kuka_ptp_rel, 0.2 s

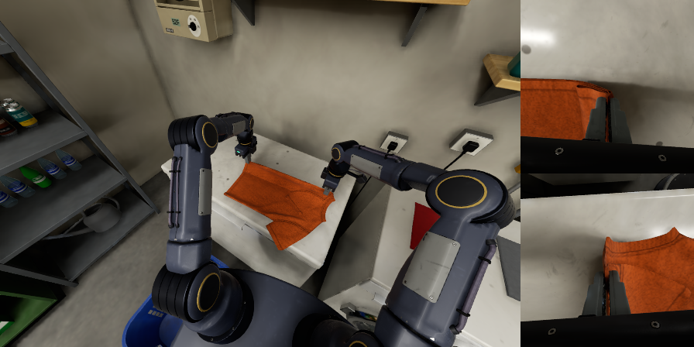R joints -2 54 22 74 -41 66 -41, 563 -85 63, -1 0 -100, -98 19 1, 5. L joints 5 51 -5 62 -16 62 -103, 620 301 64, 6 -2 -100, 98 -20 6, 3. Torso joints 525. Base. Head 20 49. Camera 48 28 686, 62 23 -75, 34 -94 0

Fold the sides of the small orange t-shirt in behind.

R: PTP_REL {A1 1.05, A2 2.57, A3 1.21, A4 -3.37, A5 -1.54, A6 1.03, A7 -0.94}
R: GRIP(6.3)
L: PTP_REL {A1 0.20, A2 2.39, A3 0.31, A4 -2.80, A5 0.20, A6 -0.56, A7 -0.04}
L: GRIP(0.3)
